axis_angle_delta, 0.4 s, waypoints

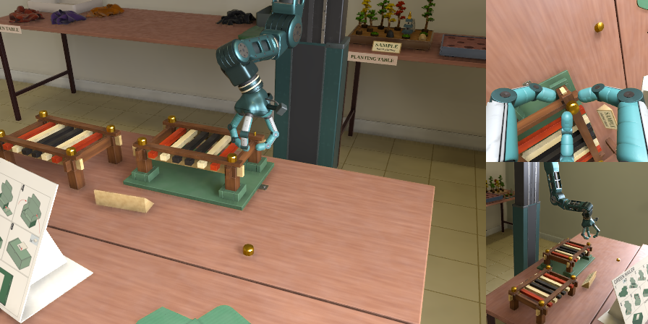R 467 -14 899, 32 -2 -95, 56 -80 20, 38, tips 0 -28 136, 24 14 136, -24 14 136. Base. Camera 1519 385 1466, -82 -32 -47, -36 93 0

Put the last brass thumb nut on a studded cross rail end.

position: 0.0 1.3 -0.1; rotation: -0.34 -0.13 0.93 36.3; thumb: 0.0 0.0 0.0; index: 0.0 0.0 0.0; middle: 0.0 0.0 0.0
base: 0.0 0.0 0.0
